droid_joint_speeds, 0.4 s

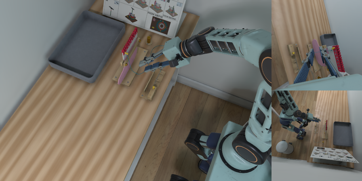R joints 17 9 -26 130 77 46 -18, 482 -156 954, 70 26 -67, 69 1 72, 25. Torso joints 254. Base. Camera 262 346 1825, 22 -39 -89, -90 -44 -3

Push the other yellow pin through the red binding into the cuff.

[-0.29, -0.02, -0.02, -0.27, -1.14, -0.14, 1.29, 0.82, 0.000, 0.000, 0.000, 0.000]
